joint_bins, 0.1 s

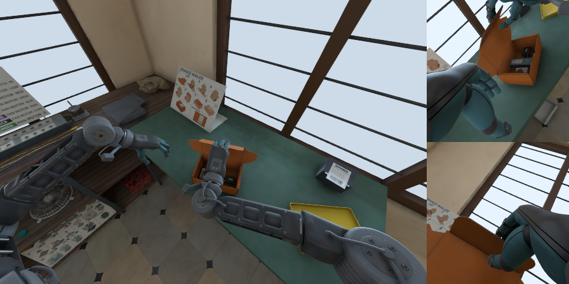R joints 80 2 -104 98 -18 -88 103, 550 170 225, 83 17 -54, 53 10 84, 25, tips 15 27 124, 21 67 125, 4 67 126, -13 67 122. L joints -26 67 36 123 88 -72 -18, 417 395 181, 0 -2 -100, -80 59 -1, 59, tips 15 -10 124, 21 -84 125, 4 -84 125, -13 -84 121. Torso joints 336. Base. Camera 229 35 676, 58 29 -76, 45 -89 0

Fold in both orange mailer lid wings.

130 135 132 141 134 126 127 80 128 128 128 128 128 128 128 128 128 128 128 128 131 128 125 125 129 132 140 130 128 122 128 127 132 128 128 131 128 128 128 128 128 128 128 128
